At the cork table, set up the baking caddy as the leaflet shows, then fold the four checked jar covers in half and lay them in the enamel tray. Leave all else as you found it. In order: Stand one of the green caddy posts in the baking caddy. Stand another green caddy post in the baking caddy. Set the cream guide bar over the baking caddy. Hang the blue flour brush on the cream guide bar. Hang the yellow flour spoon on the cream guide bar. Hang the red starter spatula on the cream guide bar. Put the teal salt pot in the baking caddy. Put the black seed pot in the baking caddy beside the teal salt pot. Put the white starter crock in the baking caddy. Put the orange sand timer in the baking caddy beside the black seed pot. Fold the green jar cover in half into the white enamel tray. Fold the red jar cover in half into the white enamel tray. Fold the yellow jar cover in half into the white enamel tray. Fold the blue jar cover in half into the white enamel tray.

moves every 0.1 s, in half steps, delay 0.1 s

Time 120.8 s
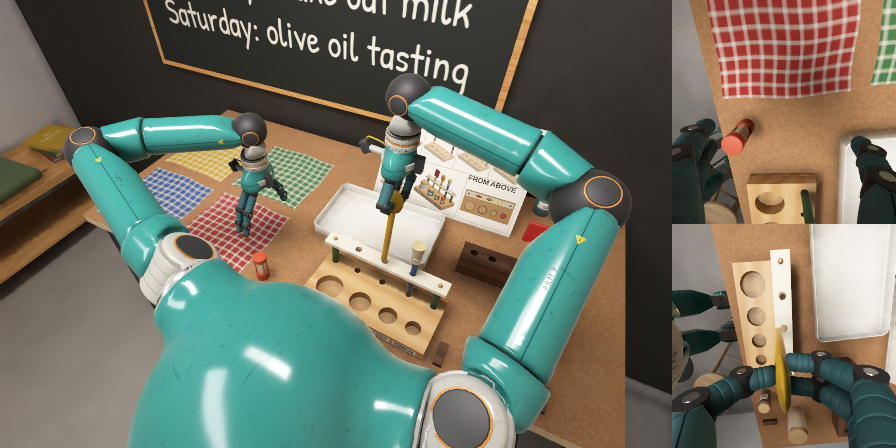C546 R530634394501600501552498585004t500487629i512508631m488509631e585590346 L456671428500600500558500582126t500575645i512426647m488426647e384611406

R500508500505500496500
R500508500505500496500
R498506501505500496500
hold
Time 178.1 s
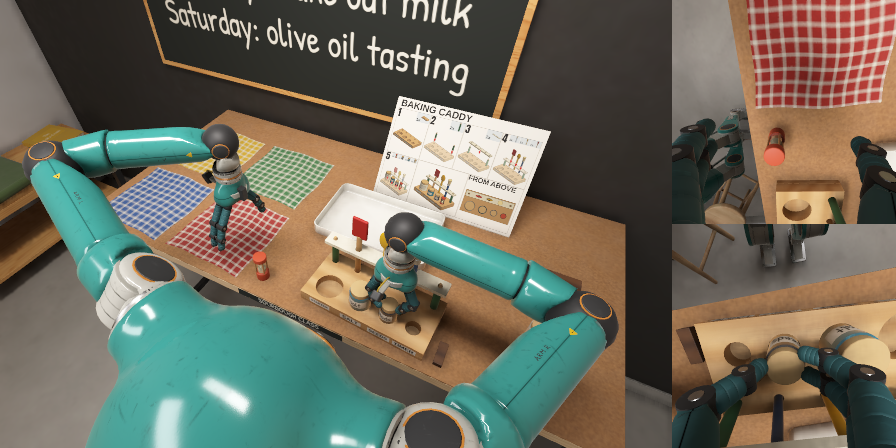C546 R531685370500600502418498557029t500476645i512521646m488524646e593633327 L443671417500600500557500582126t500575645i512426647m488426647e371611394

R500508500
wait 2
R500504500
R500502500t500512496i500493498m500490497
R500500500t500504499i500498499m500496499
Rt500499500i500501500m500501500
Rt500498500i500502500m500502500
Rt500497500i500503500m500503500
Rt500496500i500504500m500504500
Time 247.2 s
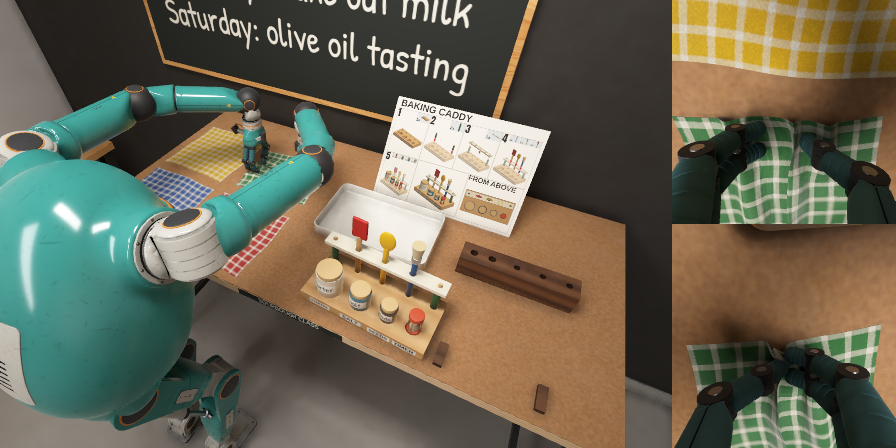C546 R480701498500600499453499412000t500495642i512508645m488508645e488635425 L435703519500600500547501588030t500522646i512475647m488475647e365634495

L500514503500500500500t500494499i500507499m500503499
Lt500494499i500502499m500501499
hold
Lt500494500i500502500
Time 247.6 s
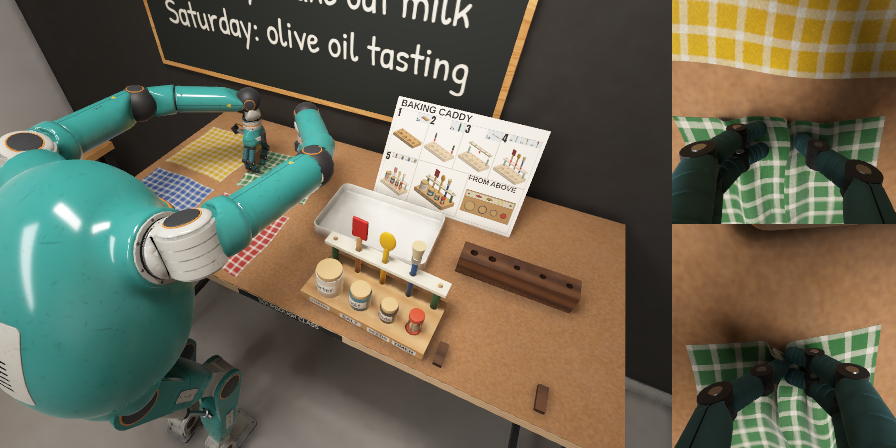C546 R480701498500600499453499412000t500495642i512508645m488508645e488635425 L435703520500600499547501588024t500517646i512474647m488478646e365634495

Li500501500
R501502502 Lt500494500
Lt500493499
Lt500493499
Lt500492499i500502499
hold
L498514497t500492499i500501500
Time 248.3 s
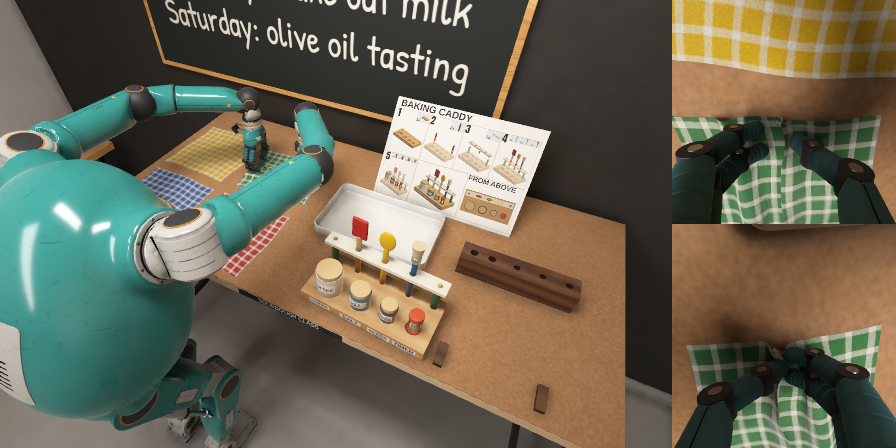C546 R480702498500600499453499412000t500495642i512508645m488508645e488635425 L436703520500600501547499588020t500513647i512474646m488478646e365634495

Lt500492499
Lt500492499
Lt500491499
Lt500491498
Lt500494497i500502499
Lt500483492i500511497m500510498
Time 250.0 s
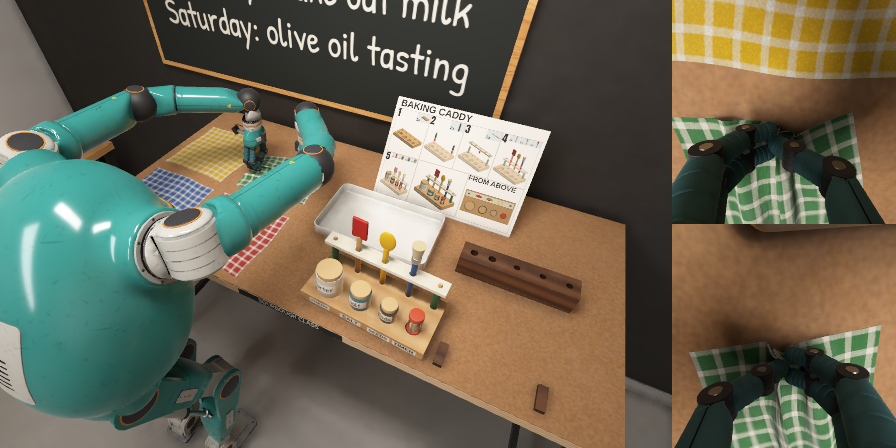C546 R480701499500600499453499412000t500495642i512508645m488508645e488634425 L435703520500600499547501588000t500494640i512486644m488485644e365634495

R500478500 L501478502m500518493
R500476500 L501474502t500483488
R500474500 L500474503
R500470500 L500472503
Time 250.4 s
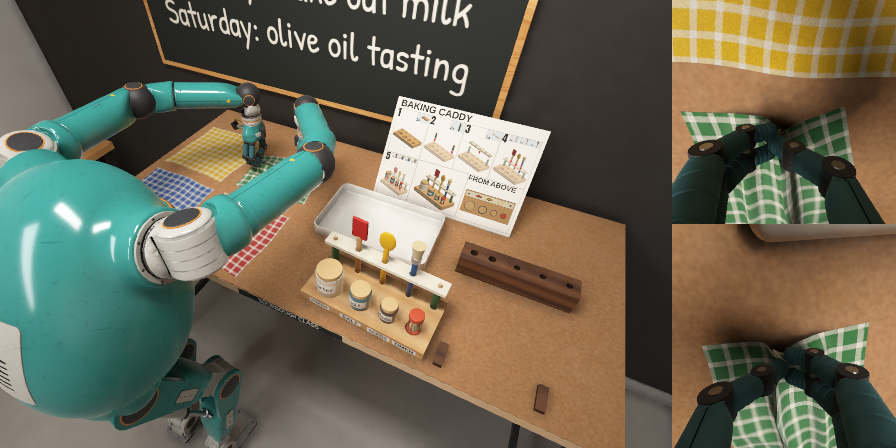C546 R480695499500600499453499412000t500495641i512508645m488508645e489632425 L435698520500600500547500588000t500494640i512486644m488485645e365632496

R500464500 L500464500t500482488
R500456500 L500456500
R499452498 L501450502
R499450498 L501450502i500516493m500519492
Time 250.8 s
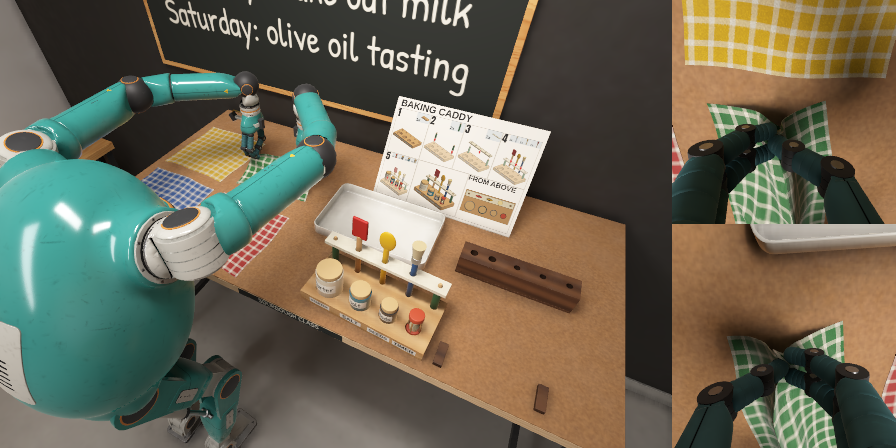C546 R480686498500600499453499412000t500495641i512508645m488508645e489627425 L435689520500600500547501588000t500494641i512485644m488485645e365627496

R502450499 L501448502
R502450499 L500448500
R499450498500500500500e499468498 L501446502
R499450498 L501448502
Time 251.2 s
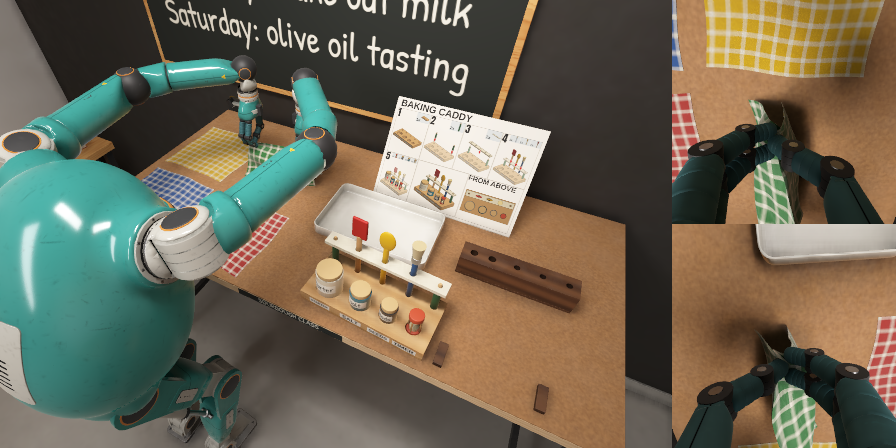C546 R480675498500600499453499412000t500495641i512508645m488508645e489621425 L436677521500600500547501588000t500494641i512485644m488485645e365621496

R500450500 L501446502
R500452500500500500500 L501450502
R500452500 L501452502
R499458498 L500458500
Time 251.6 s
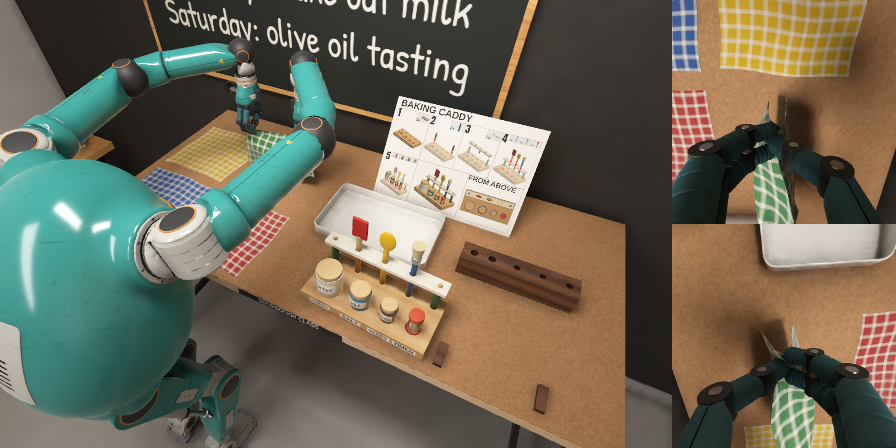C546 R480664498500600500453500412000t500495641i512508645m488508645e488616425 L436666521500600499547501588000t500494641i512485644m488485645e366615495

R499474498 L500472500
R500486500 L500484500
hold
hold
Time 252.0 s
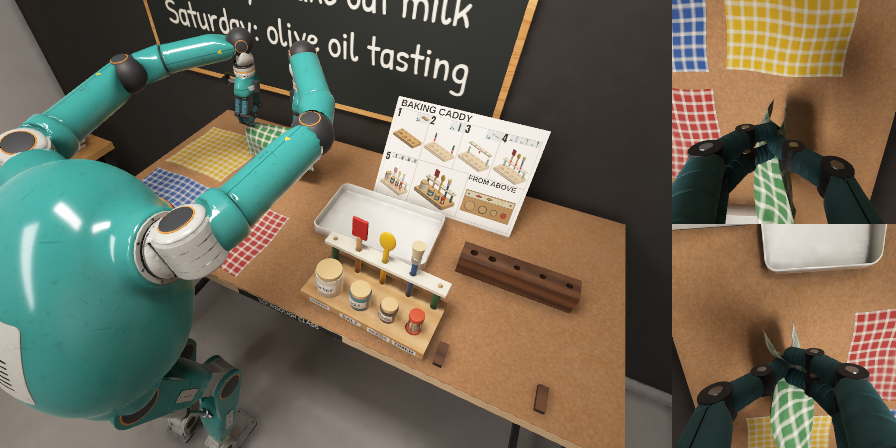C546 R480660498500600500453500412000t500495641i512508645m488508645e488614425 L436661521500600499547501588000t500494641i512485644m488485645e367613494

hold
hold
hold
R500502500
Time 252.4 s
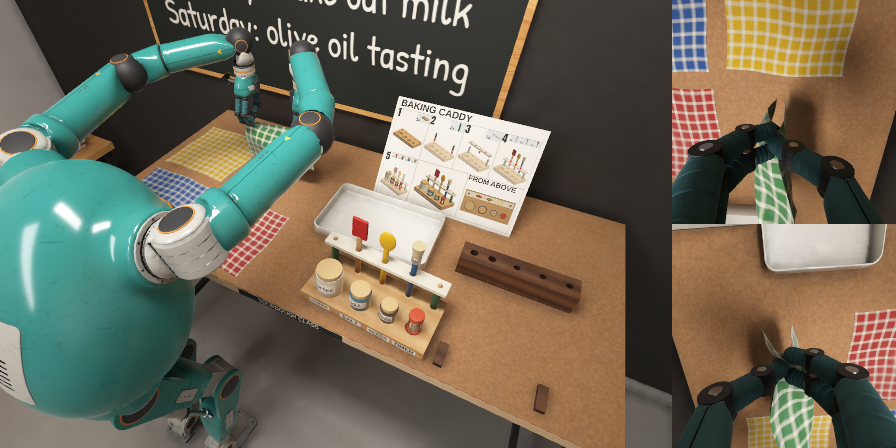C546 R480660498500600500453500412000t500495641i512508645m488508645e488614425 L436661521500600499547501588000t500494641i512485644m488485645e367613494

hold
hold
hold
hold
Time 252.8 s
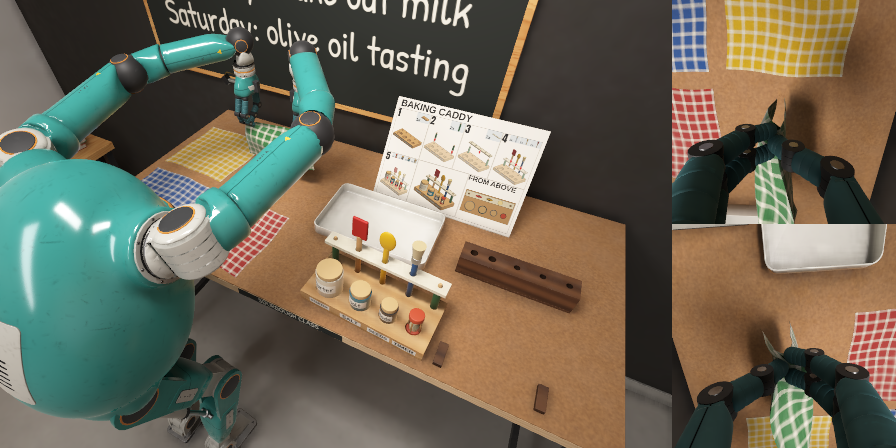C546 R480660498500600500453500412000t500495641i512508645m488508645e488614425 L436661521500600499547501588000t500494641i512485644m488485645e367613494

hold
hold
hold
hold
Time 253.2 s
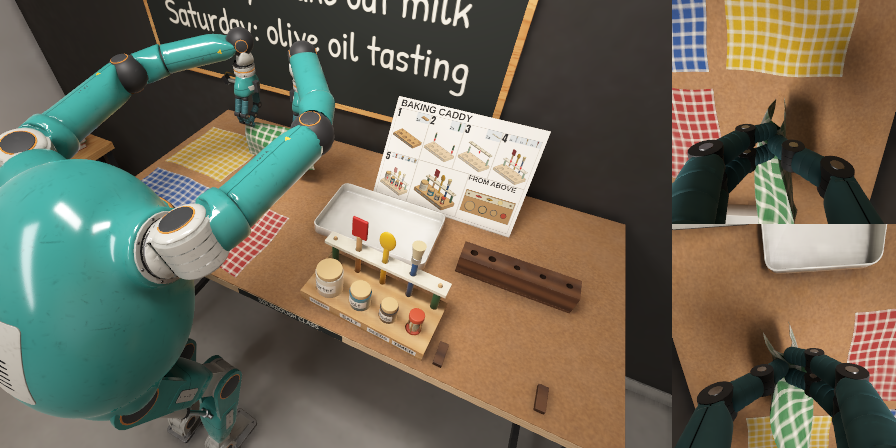C546 R480660498500600500453500412000t500495641i512508645m488508645e488614425 L436661521500600499547501588000t500494641i512485644m488485645e367613494

hold
hold
hold
hold
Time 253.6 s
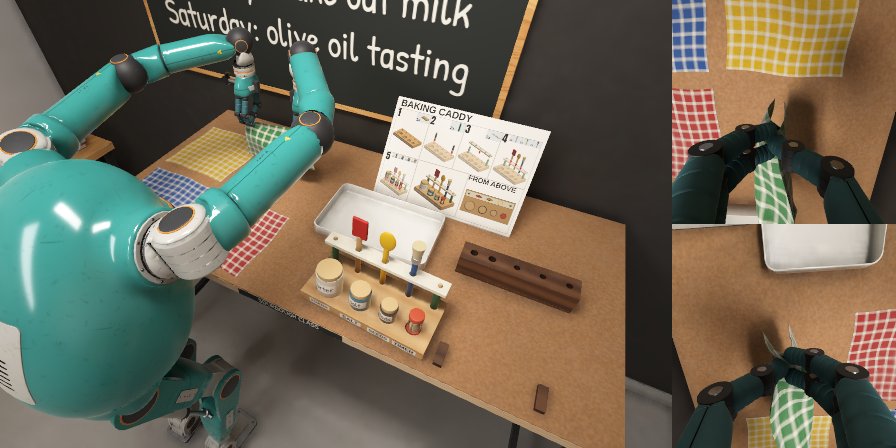C546 R480660498500600500453500412000t500495641i512508645m488508645e488614425 L436661521500600499547501588000t500494641i512485644m488485645e367613494

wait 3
B500499500
B500497500
B500494500
B500490500
B500486500
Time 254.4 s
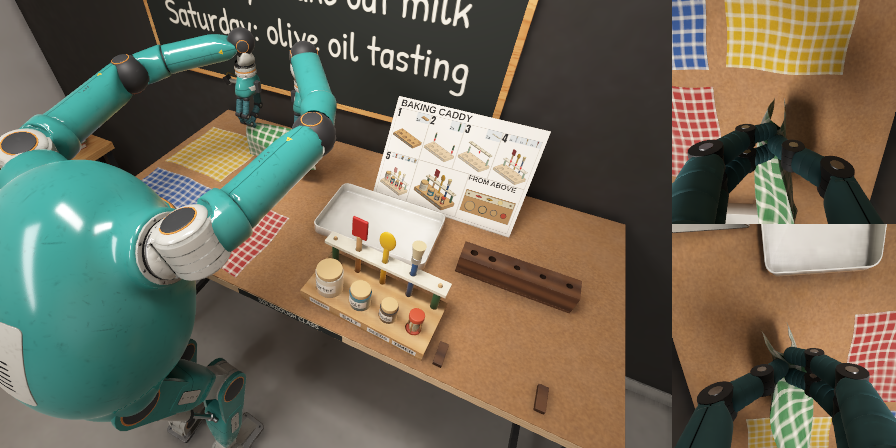C546 R482660496500600500453500412000t500495641i512508645m488508645e490614423 L438661520500600499547501588000t500494641i512485644m488485645e369613493

B501483500
B501480500
L501500502 B500477500
B500474500
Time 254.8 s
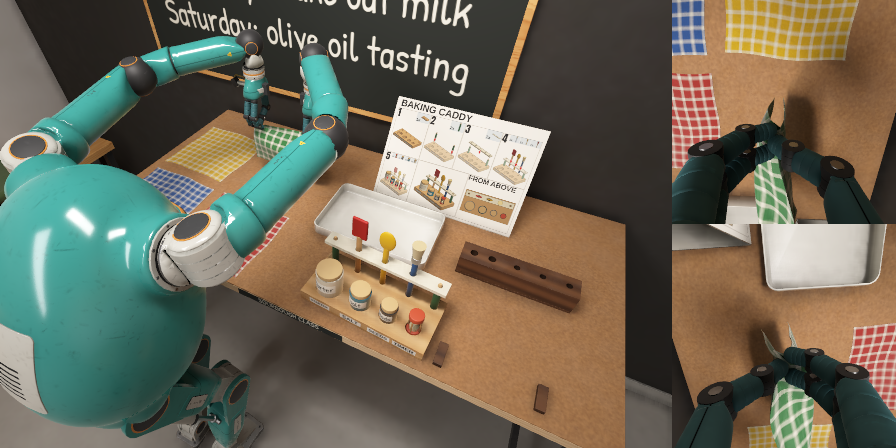C546 R489660493500600500453500412000t500495641i512508645m488508645e498614419 L445662516500600499547501588000t500494641i512485644m488485645e376613489

B501472500
B501470500
B501468500
B501466500
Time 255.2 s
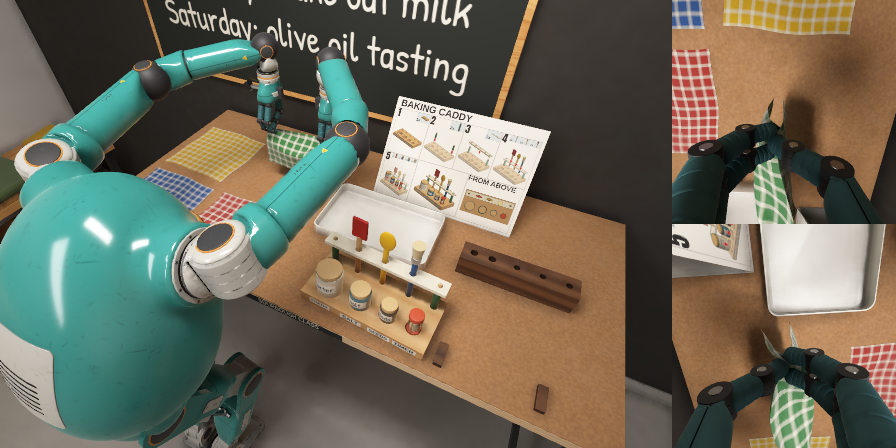C546 R501660486500600500453500412000t500495641i512508645m488508645e509614413 L457661510500600499547501588000t500494641i512485644m488485645e388613483

B501465500
B500463500
B500462500
B501461500
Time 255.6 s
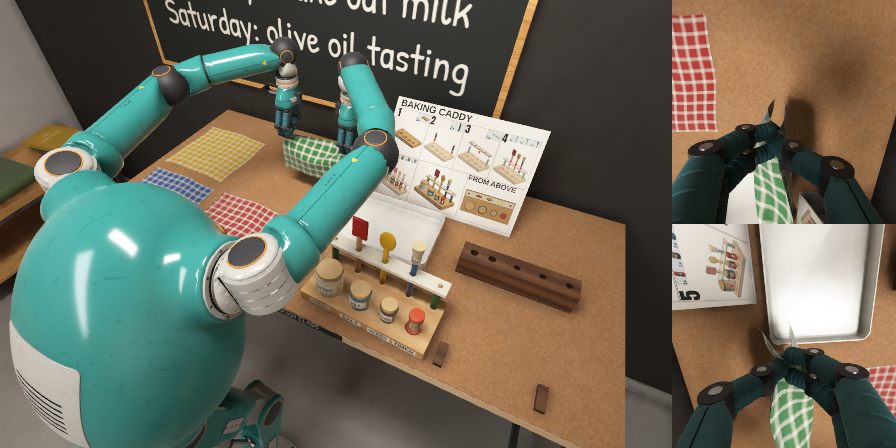C546 R513660479500600500453500412000t500495641i512508645m488508645e519614408 L469661503500600499547501588000t500494641i512485644m488485645e398613477

B501461500
B501461501
B501461501
B501462500
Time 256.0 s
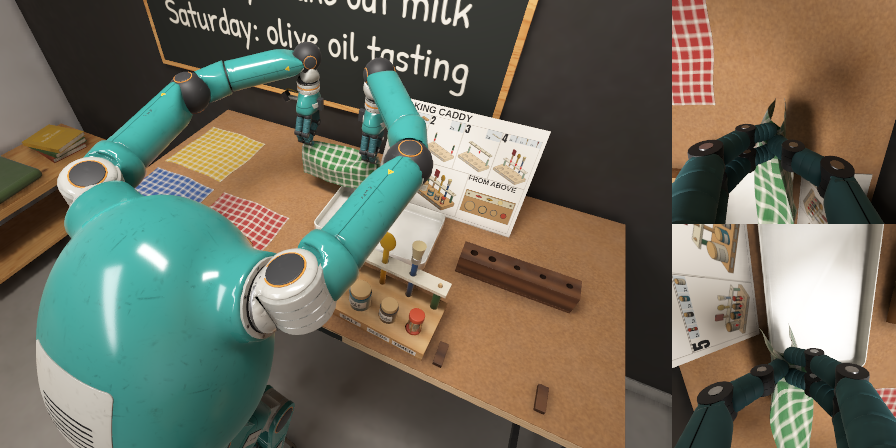C546 R530660470500600500453500412000t500495641i512508645m488508645e538614397 L486661494500600499547501588000t500494641i512485644m488485645e417613467

B501463500
B501465500
B501466500
B500468500
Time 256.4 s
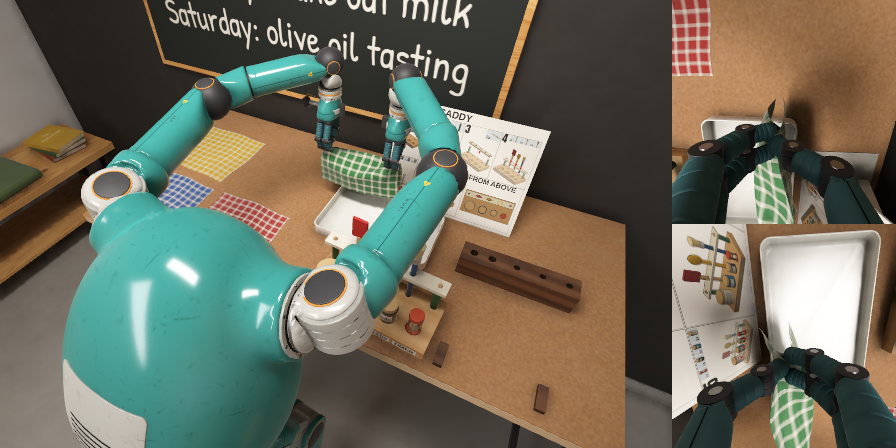C546 R544660463500600500453500412000t500495641i512508645m488508645e552614390 L500661486500600499547501588000t500494641i512485644m488485645e431613459

B500470500
B501472500
B501474500
B500477500
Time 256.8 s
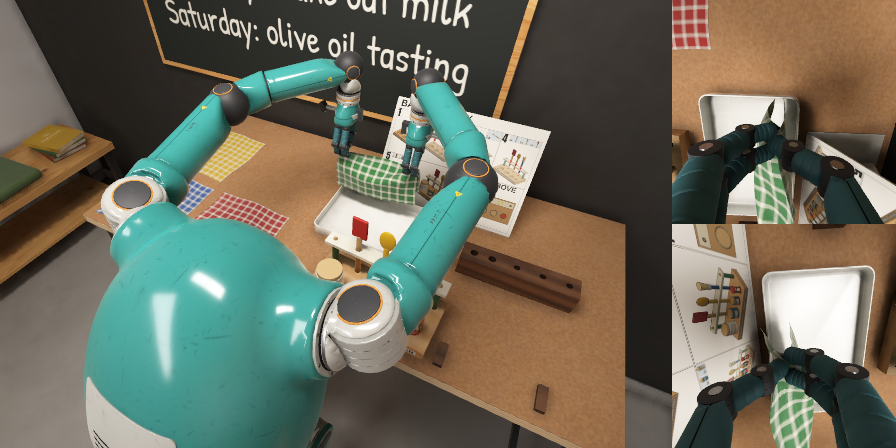C546 R554660457500600500453500412000t500495641i512508645m488508645e563614384 L511661480500600499547501588000t500494641i512485644m488485645e442613453

B500481500
B500484500
B500487500
B501490500
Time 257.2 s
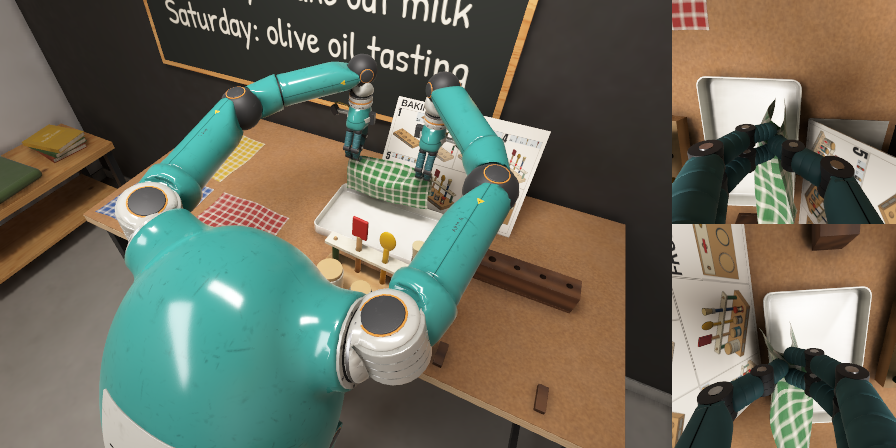C546 R561660453500600500453500412000t500495641i512508645m488508645e569614380 L517661476500600499547501588000t500494641i512485644m488485645e448613449

B501493500
hold
hold
hold
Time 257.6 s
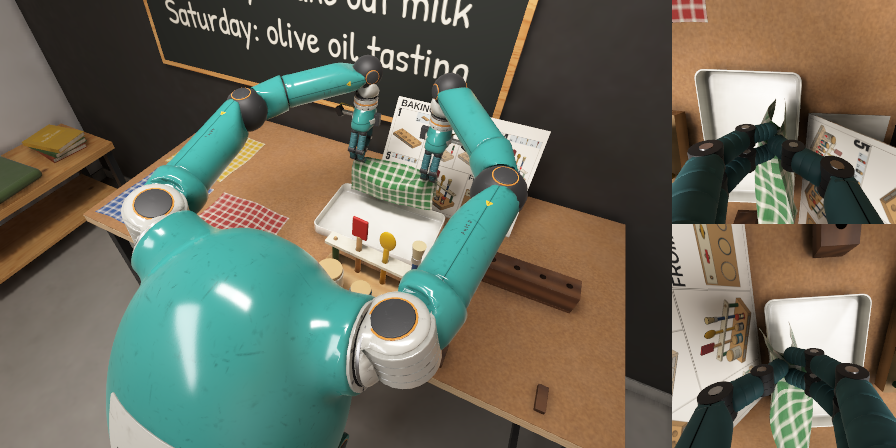C546 R563660452500600500453500412000t500495641i512508645m488508645e571614380 L519661476500600499547501588000t500494641i512485644m488485645e450613449

hold
hold
hold
hold
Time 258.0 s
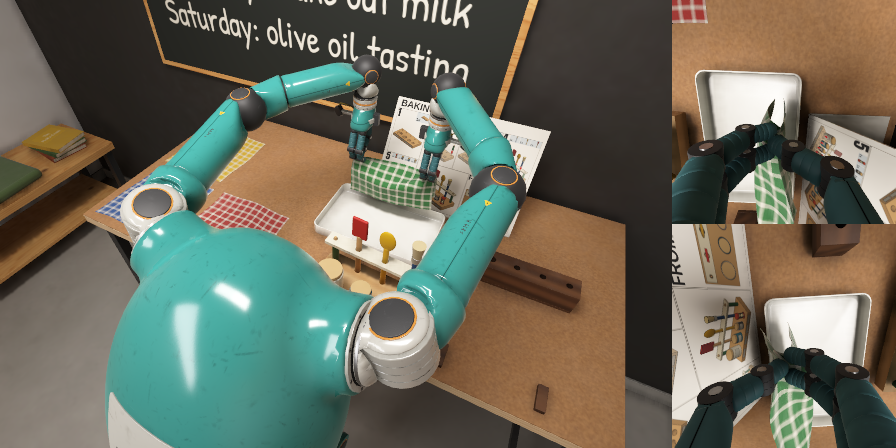C546 R563660452500600500453500412000t500495641i512508645m488508645e571614380 L519661476500600499547501588000t500494641i512485644m488485645e450613449

hold
hold
hold
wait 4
R500504500 L500504500
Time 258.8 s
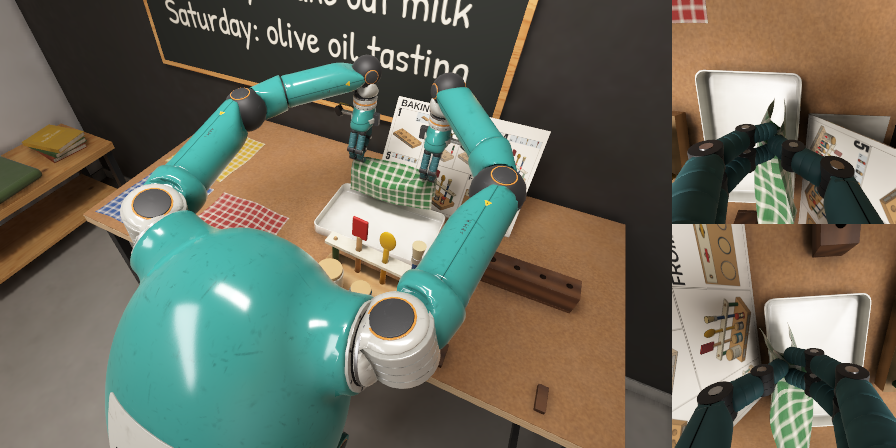C546 R562660452500600500453500412000t500495641i512508645m488508645e571614380 L519661476500600499547501588000t500494641i512485644m488485645e450613449

R499512498 L499510498
R498524494 L498524494
R498532494 L497532492
R497536492 L497538492
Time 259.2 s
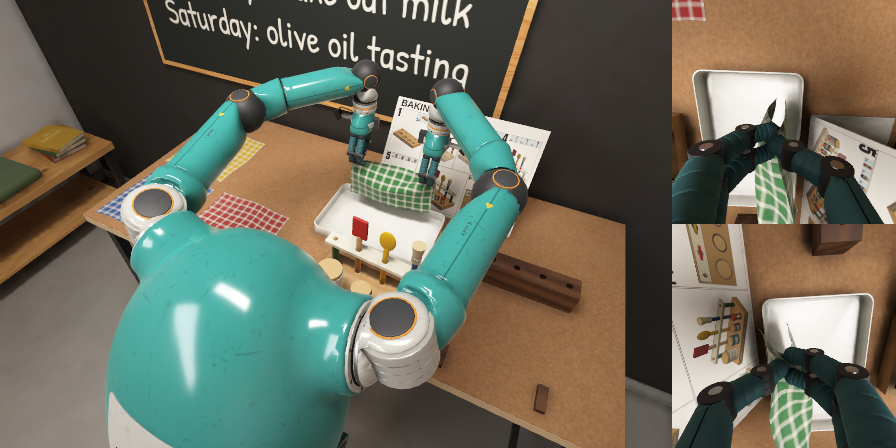C546 R562664452500600500453500412000t500495641i512508645m488508645e572616379 L518666475500600499547501588000t500494641i512485644m488485645e448615450

R497538490 L498538491
R494536489 L496536488
R493532488 L493530485
R491524482 L489524483
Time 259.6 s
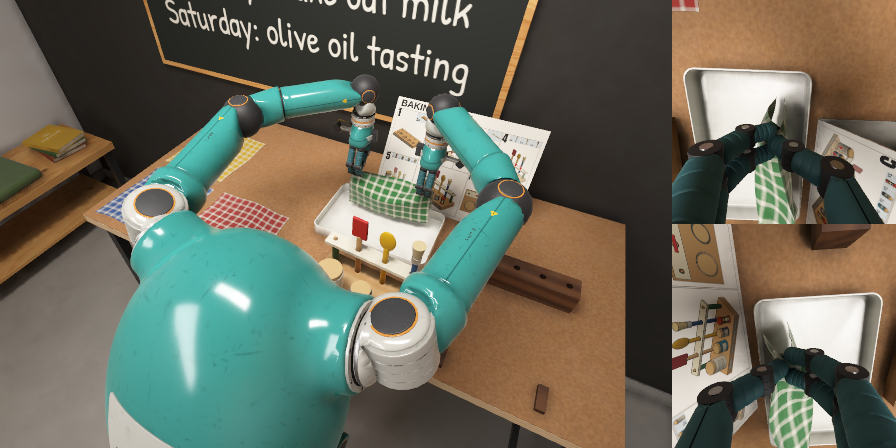C546 R561672449500600500453500412000t500495641i512508645m488508645e575621377 L517674472500600499547501588000t500494641i512485644m488485645e446619451

R488518479 L487518480
R486514478 L487516477
R486514478 L486516478
R488518479 L487518480
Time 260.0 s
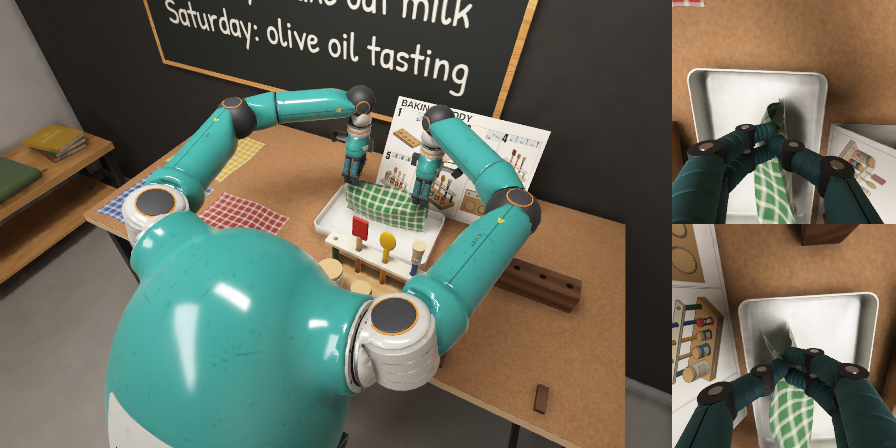C546 R558676445500600500453500412000t500495641i512508645m488508645e579623373 L515677468500600500547500588000t500494641i512485644m488485645e441621452

R490520480e513502487 L490520480
R490520480 L490520480
R489518483 L489518483
R491514489 L493514488
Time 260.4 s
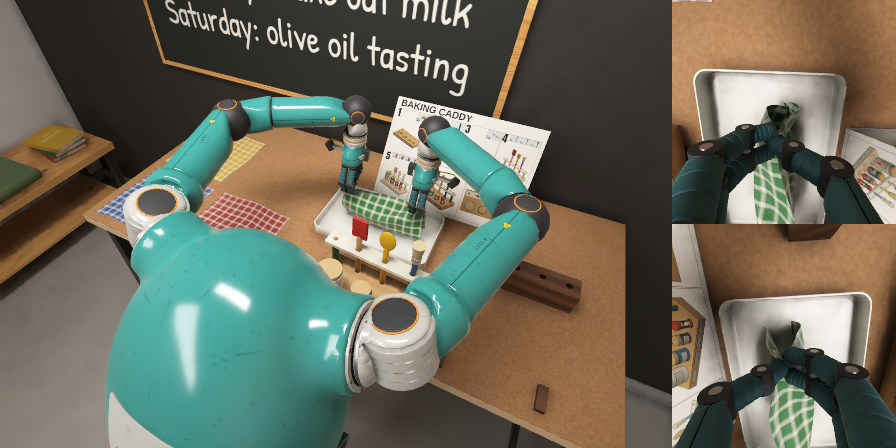C546 R556680441500600500453500412000t500495641i512508645m488508645e581623371 L513681464500600500547500588000t500494641i512485644m488485645e439622453

R497508492 L495508494
hold
hold
hold
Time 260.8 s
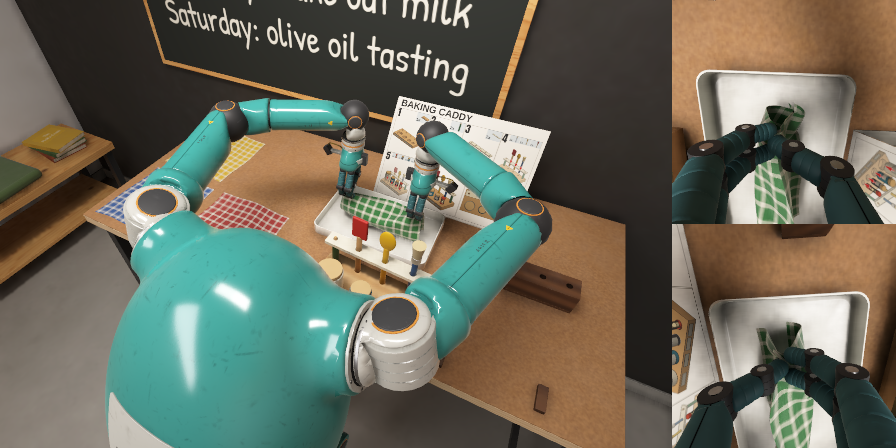C546 R556681440500600500453500412000t500495641i512508645m488508645e582624370 L512683463500600499547501588000t500494641i512485644m488485645e437623454

hold
hold
hold
R500498500
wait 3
R501496502 L501498502
R501490504503500500500 L502492503502500499500
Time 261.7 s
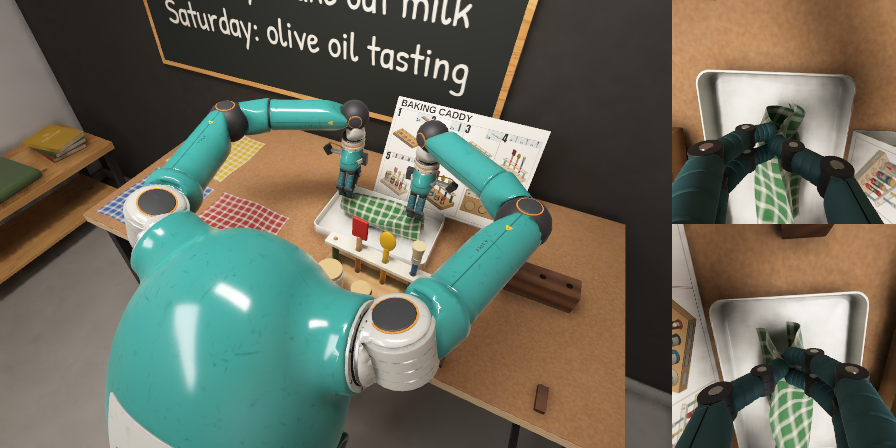C546 R556681440500600500453500412000t500495641i512508645m488508645e582624370 L512683463500600499547501588000t500494641i512485644m488485645e437623454

R502478509504500499500 L505478509503500498500
R506466511505500496500 L505464514506500498500
R507458515506500495500 L508458517508500497500
R509456518509500495500 L510456520509500495500
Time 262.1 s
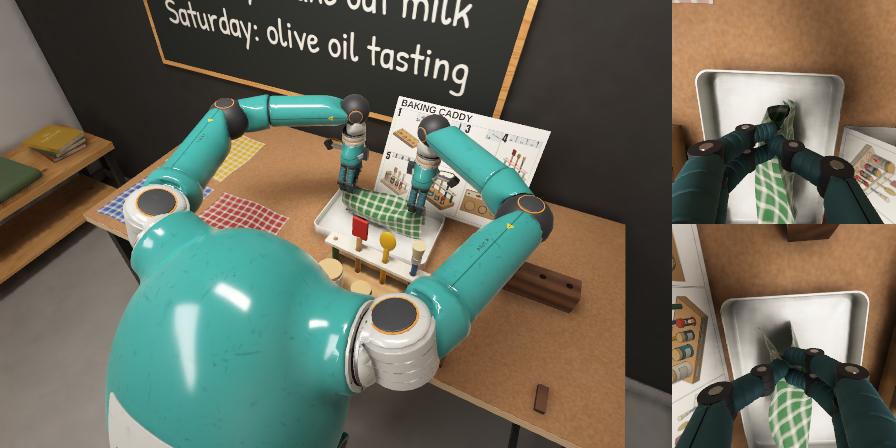C546 R556675442502600503453503412000t500495641i512508645m488508645e582621371 L513677465501600503547497588000t500494641i512485644m488485645e438620453

R515458526512500493500 L514458527511500494500
R519464534514500492500 L520462535512500493500
R522470541514500492500 L525470542514500492500
R525476546514500492500 L527474545515500491500
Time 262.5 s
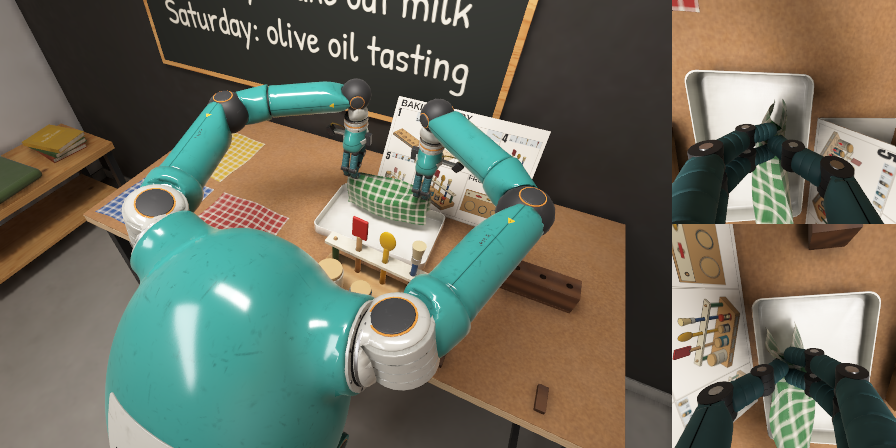C546 R560667448507599512454514412000t500496641i512508645m488508645e580617372 L516668472506599511546487588000t500494641i512485644m488485645e439616452

R527482548514500492500 L527482548514500492500
R527490545512500493500 L525490546512500493500
R525500542509500493500 L526500543512500493500
R522508538509500493500e485500514 L523506540509500493500
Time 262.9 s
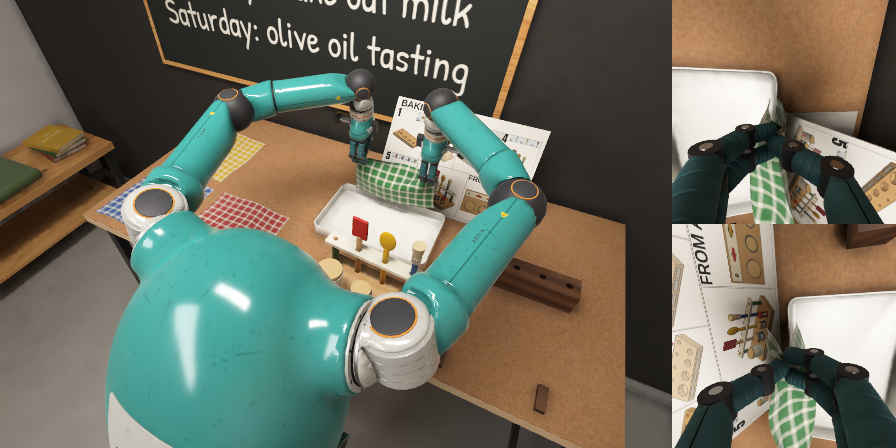C546 R566663458512597521455524414000t500496641i512508645m488508645e577617375 L522665482512597521545476586000t500493641i512485644m488485645e443615451

R516516531e489504509 L518516529506500495500
R512524519504500499500e495510506 L509524518
R506530508 L506530508
R502528503502500499500 L502528503502500499500
